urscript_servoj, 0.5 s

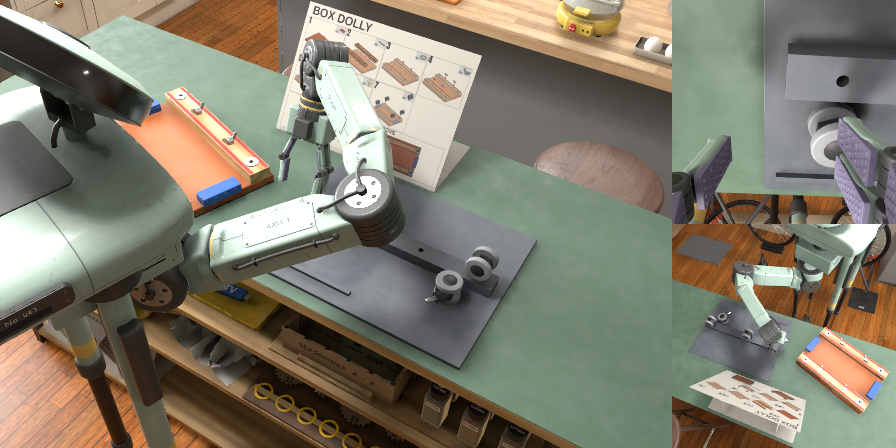R joints 45 109 -78 107 -52 109 50, 585 71 978, -34 -11 -94, 33 -95 -1, 70. Torso joints 618. Base. Camera -90 -764 1894, 49 53 -69, 75 -66 2
servoj([0.7800, 1.9001, -1.3546, 1.8712, -0.9105, 1.9066, 0.8750])
rq_move(107)
set_torso([0.618])
set_base([0.000, 0.000, 0.0000])

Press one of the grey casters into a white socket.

servoj([0.7995, 1.9491, -1.4230, 1.8473, -0.9258, 2.0064, 0.5604])
set_torso([0.619])
